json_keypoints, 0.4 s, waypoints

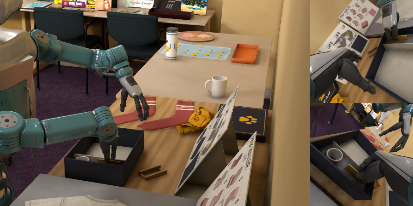R 521 39 76, 0 2 -100, -26 96 2, 0, tips 15 39 124, 22 53 125, 5 52 125. L 501 252 162, 0 0 -100, -94 34 0, 96, tips 15 9 124, 22 -103 125, 4 -103 125. Base. Camera 1230 -1196 865, -37 85 -38, 91 41 2
{"right": {"points": [520.2, 36.3, 196.2, 523.3, 29.6, 76.0, 518.1, 48.9, 76.4], "thumb": [15.4, 38.9, 124.3], "index": [21.5, 53.4, 125.2], "middle": [4.7, 52.4, 125.2]}, "left": {"points": [501.0, 251.8, 281.9, 446.7, 271.5, 161.7, 555.7, 231.8, 162.0], "thumb": [14.7, 8.8, 124.0], "index": [21.6, -102.9, 125.2], "middle": [4.2, -102.8, 125.3]}, "base": [0.0, 0.0, 0.000]}

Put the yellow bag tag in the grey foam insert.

{"right": {"points": [520.2, 35.9, 182.3, 523.8, 29.2, 62.2, 518.5, 48.5, 62.6], "thumb": [15.3, 51.3, 120.1], "index": [20.5, 46.1, 122.3], "middle": [4.9, 45.8, 121.6]}, "left": {"points": [500.9, 251.7, 282.3, 446.7, 271.4, 162.2, 555.6, 231.7, 162.4], "thumb": [14.8, 8.5, 124.2], "index": [21.5, -102.2, 125.4], "middle": [4.3, -103.3, 125.3]}, "base": [0.0, 0.1, 0.000]}
